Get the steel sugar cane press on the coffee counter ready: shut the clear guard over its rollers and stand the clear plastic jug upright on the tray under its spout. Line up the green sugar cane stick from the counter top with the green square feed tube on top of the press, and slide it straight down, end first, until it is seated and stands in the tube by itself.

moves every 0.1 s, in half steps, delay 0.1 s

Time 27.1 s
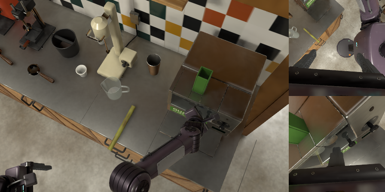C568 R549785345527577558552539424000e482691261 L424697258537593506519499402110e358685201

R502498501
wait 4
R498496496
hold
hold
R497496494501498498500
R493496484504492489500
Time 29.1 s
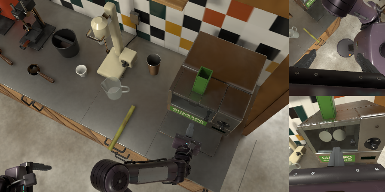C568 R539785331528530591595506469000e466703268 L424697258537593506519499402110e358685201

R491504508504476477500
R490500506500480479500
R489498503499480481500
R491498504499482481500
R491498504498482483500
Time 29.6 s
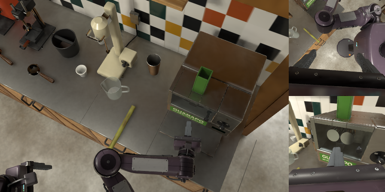C568 R537786334514524596598484490000e456742281 L424697258537593506519499402110e358685201

R489492503497480482500
R482494503493480480500e502652457
R482490503493480480500e506604457
R483484502494480478500e516586461
R461484507492474470500e530592453
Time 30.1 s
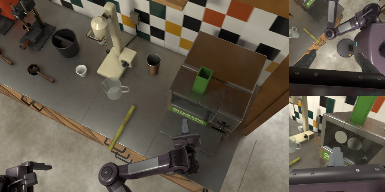C568 R532785337500528596594467509000e456784273 L424697258537593506519499402110e358685201

R435484516488466461500e542596443
R416488521486460457500e548584442
R409492521487460455500e551566451
R407496520489462452500e550548462
R412500521491464451540e546534473
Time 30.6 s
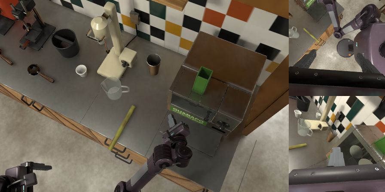C568 R514783342483543589568440542000e469809257 L424697258537593506519499402110e358685201

R417502519495466449540e541524482
R422504519498468448540e542518487
R425506521501470447540e539512493
R430510522503470446540e536510498
R433512524506470446540
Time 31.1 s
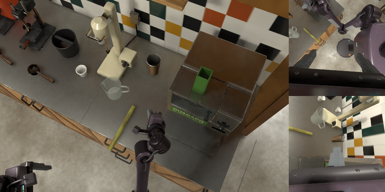C568 R491786348481558579516422560000e483817251 L424697258537593506519499402110e358685201

R437514528511470446540
R440514535512470447540
R442514540514470448540
R444514544514470448540
R446512545516470449540
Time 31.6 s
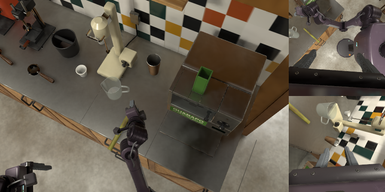C568 R474791358489559580458424550047e490818251 L424697258537593506519499402110e358685201

R449512549517468450540
R448512551517466450534
R448512551516466452500
R449512549518464453500
R449512549520462454500
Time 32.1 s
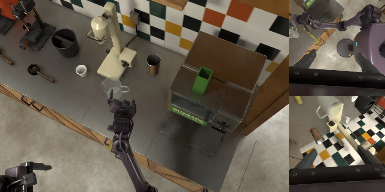C568 R459796372491552585416451521110e489816255 L424697258537593506519499402110e358685201

R450510550519462455500
R452508546517464459500
R458506540516464461500
R469504530513472470500
R479502520508480482500
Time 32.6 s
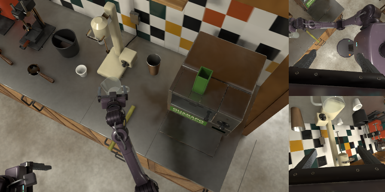C568 R445800385481544588402490483110e490812261 L424697258537593506519499402110e358685201

R491498508505490491500
R498496499502496497500
hold
hold
hold
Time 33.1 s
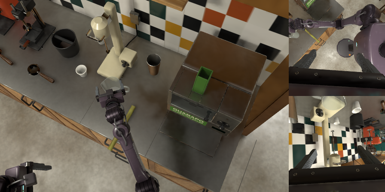C568 R442801388476542587404501473110e490811263 L424697258537593506519499402110e358685201

R501498498
hold
R503498499
hold
hold
hold
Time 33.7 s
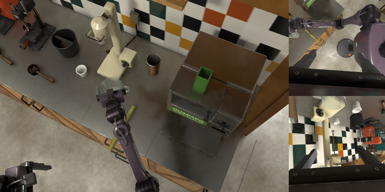C568 R442801389476542587404500474110e490811263 L424697258537593506519499402110e358685201

R500500496 L500500496
R499506497e501504505 L500508496e501508505
R499516497e501514505 L499518497e501520505
R499526497e497526505 L499528497e500532507
R499534497e496534502 L499536497e500540507
R499542497e499538502 L499544497e502540504
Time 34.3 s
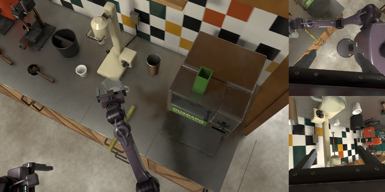C568 R442805388476542587404500474110e491814263 L424701258537593506519499402110e358688201

R501548498e500540500 L500548496e503538502
R502546497e499538502 L501546494e503538502
R500536496e498536503 L502538497e501540505
R500534496e497536505 L501536498e500542507
R499538497e497538505 L499540497e500544507
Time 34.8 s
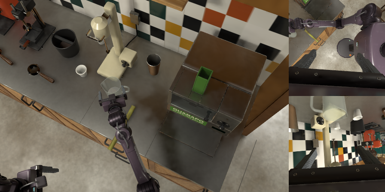C568 R442817388476542587404500474110e491826263 L424713258537593506519499402110e358699200

R499540497e498538503 L499542497e499544506
R499540497e498538503 L499542497e499542506
R501538498e498538503 L500538496e499542506
R502538497e496538502 L500538496e499542506
R500534496e498536503 L500538496e499542506
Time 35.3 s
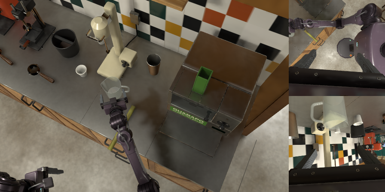C568 R442829389476542587404500474110e491837263 L424725258537593506519499402110e358710200

R499538497e498536503 L500540496e501542505
R501540498e498538503 L499540497e501542505
R501540498e498538503 L499540497e500542507
R499538497e498538503 L499540497e500542507
R499536497e497536505 L500538496e499542506
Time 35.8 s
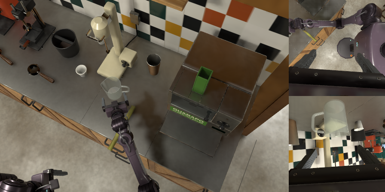C568 R442840389476542587404500474110e491848263 L424736258537593506519499402110e358722200

R499536497e498538503 L500538496e500542504
R499536497e498538503 L499540497e500542504
R500538496e498538503 L499540497e500542507
R501536498e498538503 L500538496e500542507
R501532498e497536505 L502532497e498544508
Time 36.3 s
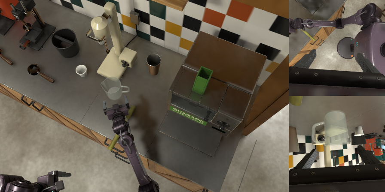C568 R442851388476542587404500474110e491859263 L424747258537593506519499402110e358733200

R499524497e496534507 L501524498e496542511
R499514497e497520505 L499516497e497528510
hold
hold
hold
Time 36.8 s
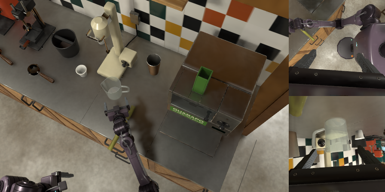C568 R442857389476542587404500474110e491867264 L424753258537593506519499402110e358741201

hold
hold
R495508516500502500500
R492516534
R488524549500502500500
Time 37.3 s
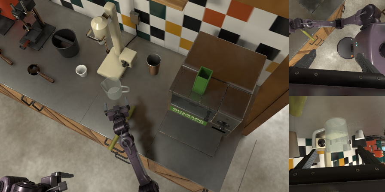C568 R442857390477542587403500474110e490866265 L424753258537593506519499402110e358741201

R486526552500502500500
R488522544
R491516536
R491514532
R490514529
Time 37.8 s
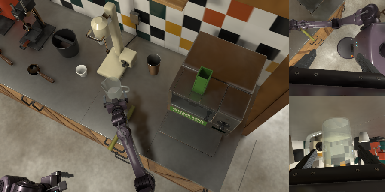C568 R439864403478543588403500475110e485858273 L424753258537593506519499402110e358741201

R492516530
R493514533
R493512528
R493510519
R498504508
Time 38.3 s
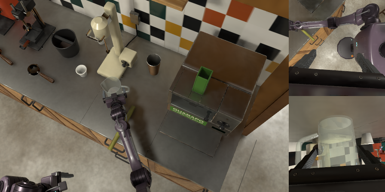C568 R436869413478543588403500475110e480848279 L424753258537593506519499402110e358741201

R500498500
hold
R500498496500502500460
R502498497500502500460
R502498497500500500460
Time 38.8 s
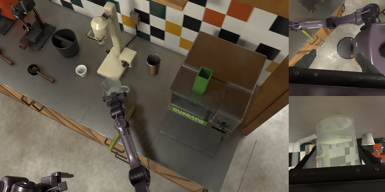C568 R436869415478543588403500476110e479845281 L424753258537593506519499402110e358741201

hold
R500496496502500501460
R500498496502500501490
R500498496500500500490
R500498496500500500490
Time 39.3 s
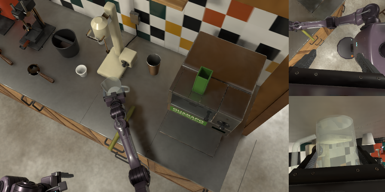C568 R436869415478542588403500476100e479846280 L424753258537593506519499402110e358741201

hold
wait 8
R500476493
R498452487
R503432483
R512432475500502500500
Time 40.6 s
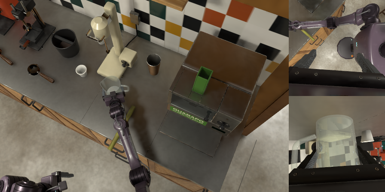C568 R435863413478542588403500476100e480847280 L424753258537593506519499402110e358741201

R538450462500508500500
R562472448500514500500
R580490442500518500500
R585496441502520501500
R586500439503518499500
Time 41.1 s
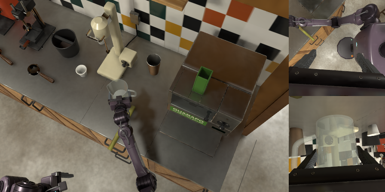C568 R450854401488543590401500487100e488858273 L424753258537593506519499402110e358741201

R585500438501518498500
R587500437500520500500
R587502437500520500500
R587506442500518500500
R591510447500518500500
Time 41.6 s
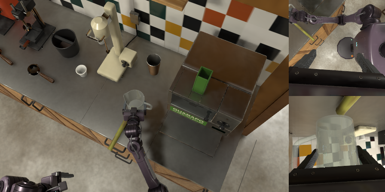C568 R474855384504542591400500504100e503868260 L424753258537593506519499402110e358741201

R595514451500520500500
R595520456500520500500
R590524464501518498500
R582526471501516498500
R561518478500514500500
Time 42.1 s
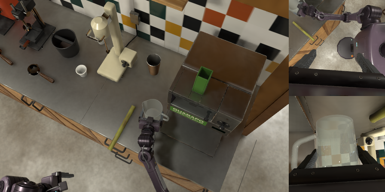C568 R499860373519542589402500521100e515873248 L424753258537593506519499402110e358741201

R539512485500508500500
R518504492500504500500
hold
R499496497
hold
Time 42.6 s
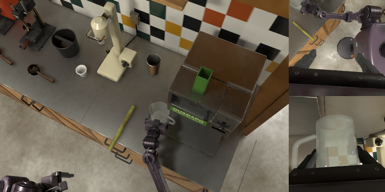C568 R506863371523543587403500526100e518874244 L424753258537593506519499402110e358741201

R504496498
R524496498501500498500e505500496
R547498499e502504489
R566498501e492508486
R579500500
R583500500
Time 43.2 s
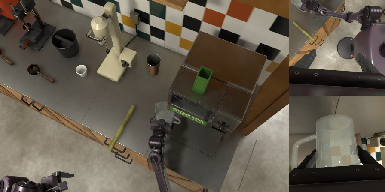C568 R516863371524542587403500526100e518875241 L424753258537593506519499402110e358741201

R581500501
R564500500
R544504500
R523508500
R508510498500500500510
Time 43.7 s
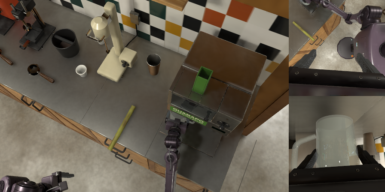C568 R535865372523542587403500526100e516876240 L424753258537593506519499402110e358741201

R502506497
hold
hold
hold
hold
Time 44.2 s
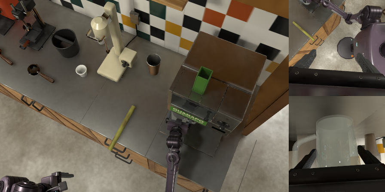C568 R537866372523542587403500526110e516876240 L424753258537593506519499402110e358741201

hold
hold
R497496498
hold
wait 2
R492498474
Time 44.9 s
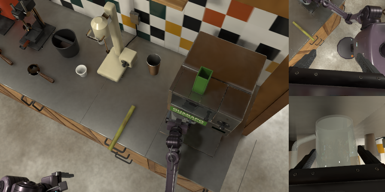C568 R536866373523543587403500526110e516876240 L424753258537593506519499402110e358741201

R487498451
R483496437500502500500
R480494431497502501460
R470492420491504504500
R458490418484506507500
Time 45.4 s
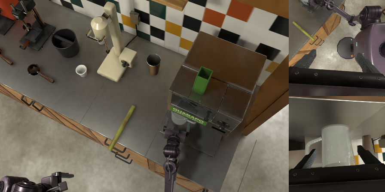C568 R532866358524544586404500527110e515879229 L424753258537593506519499402110e358741201

R429492452483508506500
R402498494480508507500
R393506517480506507500
R394506524483506506500
R395504525483508506500
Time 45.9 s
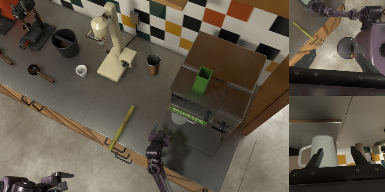C568 R509866352526559576406499533070e527873234 L424753258537593506519499402110e358741201

R395502522483508506500
R393500521483506506500
R392500523484506507500
R389500524484504507500
R392500523483504509500
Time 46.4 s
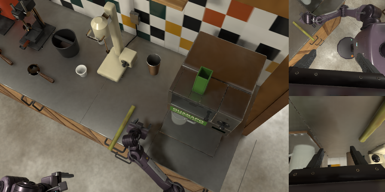C568 R481867359528572563409499541070e523861261 L424753258537593506519499402110e358741201

R397500521484506507500
R406500519485504505500
R427500513490502506500
R454500508493502505500
R480498502
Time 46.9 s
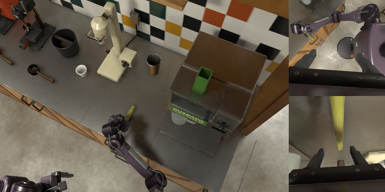C568 R456868365527581552411500545070e500855275 L424753258537593506519499402110e358741201

hold
R501498498
hold
hold
hold
hold
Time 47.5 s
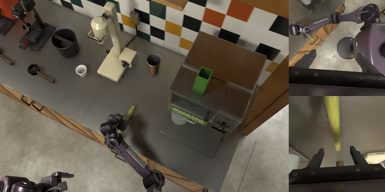C568 R455868366526582551411500545070e497854276 L424753258537593506519499402110e358741201

R501500498
hold
hold
hold
R507516508500500500485
R512536519
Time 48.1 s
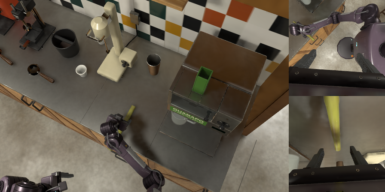C568 R455868366526582551411500545070e497855276 L424753258537593506519499402110e358741201

R516548528
R519552532
R514544527
R510532519
R510524515
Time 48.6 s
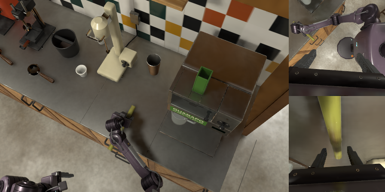C568 R459881374526582551411500545055e495857274 L424753258537593506519499402110e358741201

R510520510
R504512505
hold
hold
R499498497500500500460
R501498498500500500460
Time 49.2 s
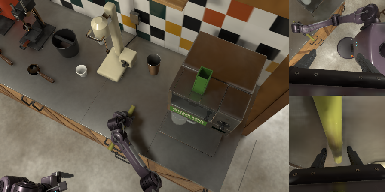C568 R460885376526582551411500545055e494857274 L424753258537593506519499402110e358741201

R501498498502500501460
hold
hold
R500496496500500500460
R499498497500500500466
R501498498
